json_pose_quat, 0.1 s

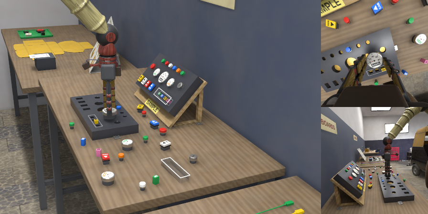R 610 -179 946, 0 -1 -100, -60 -80 1, 56. Camera -248 -1361 1545, 64 67 -38, 73 -68 2
{"arm": {"position": [0.610, -0.179, 0.946], "rotation": [0.003, 0.949, -0.316, 0.001], "gripper": 0.056}}

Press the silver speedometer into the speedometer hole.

{"arm": {"position": [0.632, -0.125, 0.946], "rotation": [-0.001, 0.948, -0.319, 0.002], "gripper": 0.047}}
